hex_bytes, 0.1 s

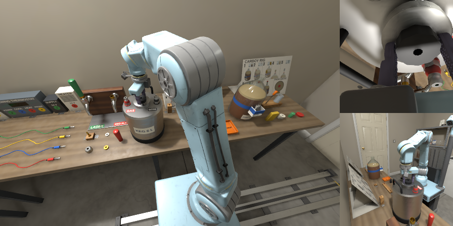R -133 373 470, 0 100 -1, -24 0 -97, 47. Camera 633, 0 73 68, 100 0 0

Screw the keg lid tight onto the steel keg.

8147FC8017FF7FF8F57A0
